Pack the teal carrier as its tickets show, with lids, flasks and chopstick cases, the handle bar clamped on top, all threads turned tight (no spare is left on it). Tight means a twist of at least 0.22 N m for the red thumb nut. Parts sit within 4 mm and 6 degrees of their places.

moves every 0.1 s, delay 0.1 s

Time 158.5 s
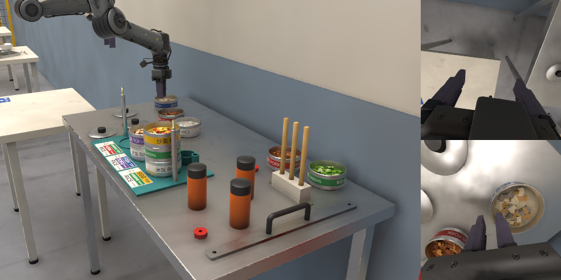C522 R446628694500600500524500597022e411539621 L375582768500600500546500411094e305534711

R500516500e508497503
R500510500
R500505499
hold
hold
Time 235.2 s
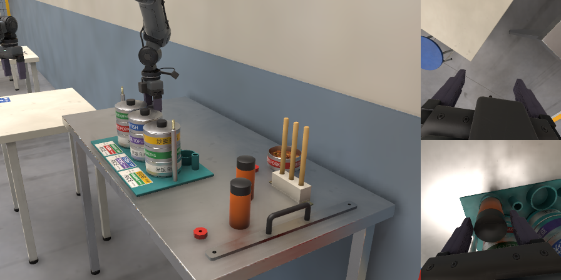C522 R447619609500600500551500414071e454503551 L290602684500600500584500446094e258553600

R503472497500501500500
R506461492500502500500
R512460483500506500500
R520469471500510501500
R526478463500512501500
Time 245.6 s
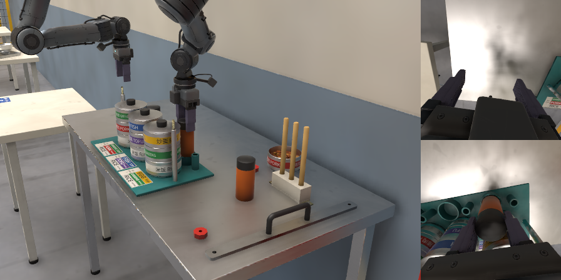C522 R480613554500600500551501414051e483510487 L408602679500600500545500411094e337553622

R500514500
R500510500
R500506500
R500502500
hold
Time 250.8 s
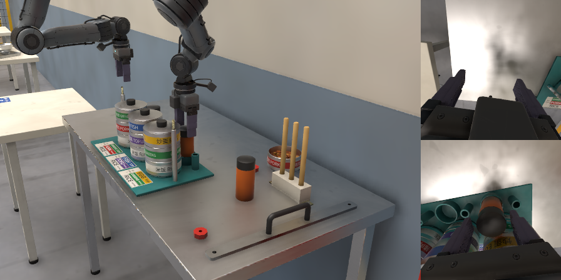C522 R480614554500600500551500414070e483512487 L408602679500600500545500411094e337553622

R515467483500502500500
R524479471500504500504
R529489464499505501500
R531497463499506501506
R532501463500506500500
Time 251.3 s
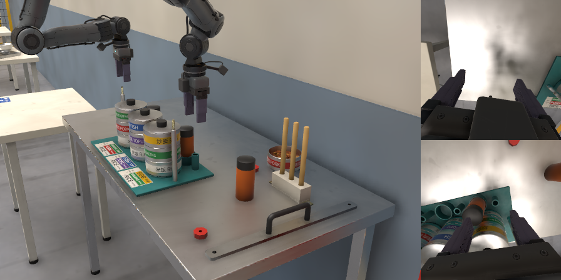C522 R491600541499600500545500411075e479497475 L408602678500600500545500411094e337553622

R531503462500505500500
R531504462500505499500
R532504462500506499500
R532505462500506500500
R532506462500505500500
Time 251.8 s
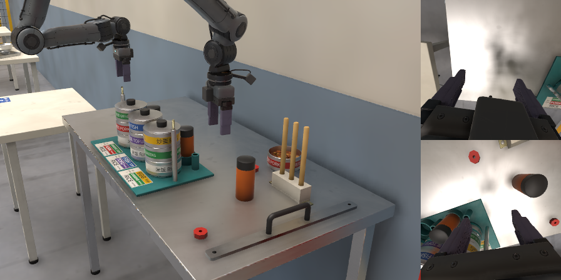C522 R507601522500600500536500407076e475492469 L408602678500600500545500411094e337553622

R528510466500505500500
R525515470500505499500
R518515478500503499500
R511512486500502500500
R506507493
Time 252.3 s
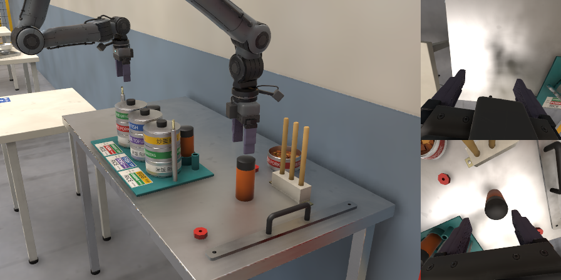C522 R522608504500600501528501404076e475493469 L408602678500600500545500411094e337553622

hold
hold
R500504500499500499500
R501509500
R500515500
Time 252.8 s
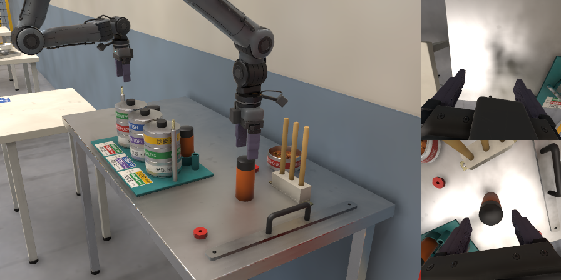C522 R524611502500600500527500404076e476495471 L408602678500600500545500411094e337553622

R500519500e506508508
R500519500
R501516500500500500460
R499513500499500500460
R500508500500500500460
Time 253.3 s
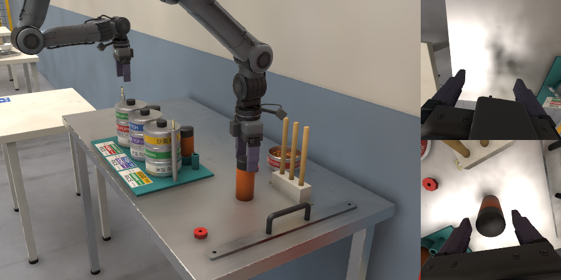C522 R524619502500600500527500404076e478499474 L408602679500600500545500411094e337553622

hold
R500501499500500500460
R500500500500500500460
R500500500500500500490
R500500500500500500490
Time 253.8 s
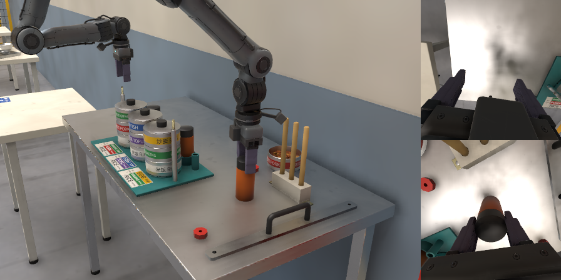C522 R524622502500600500527500404051e478500475 L408602678500600500545500411094e337553622

R500500500500500500490
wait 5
R500490502
R500480507
R502475520500499499500
R502476535500498500500
R500483545500497500500
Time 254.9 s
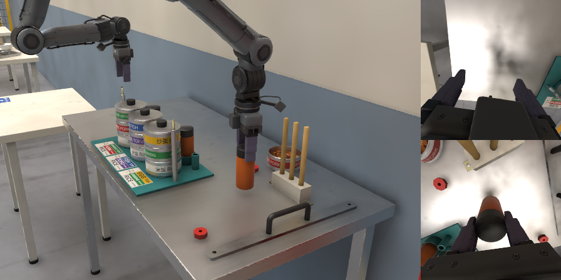C522 R524613508501600499528499404051e478497473 L408602678500600500545500411094e337553622

R499490549500497500500
R495493550500497500500
R492492550500497500500
R488492549500496500500
R484492548501496500500
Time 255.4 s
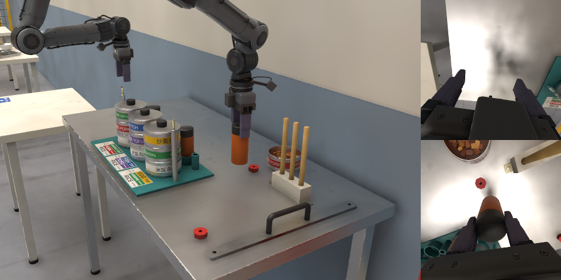C522 R521608536501600499534499406051e484502482 L408602679500600500545500411094e337553622

R479491546501497501500
R475491543500497501500e511507522
R472491541500496500500e510506521
R468492538500496500500e508508520
R463492534500496500500e507508520
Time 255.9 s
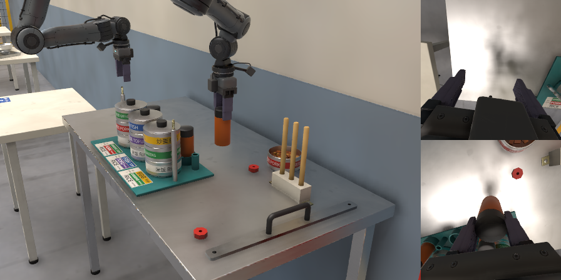C522 R508603560501600499541499409051e490506494 L408602679500600500545500411094e337553622

R461491532500496500500e510502521
R458492528500497500500e514494525
R456494524500497501500e516489528
R454498520500496501500e514491530
R454503517500497501500e508502529
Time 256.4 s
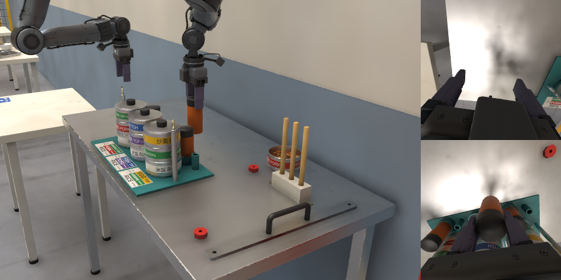C522 R484600576501600499547499412051e496506507 L408602678500600500545500411094e337553622

R458512513500498500500e500515525
R463518510500498500500e496520521
R474518507500498501500e495516515
R486513504
R494506501
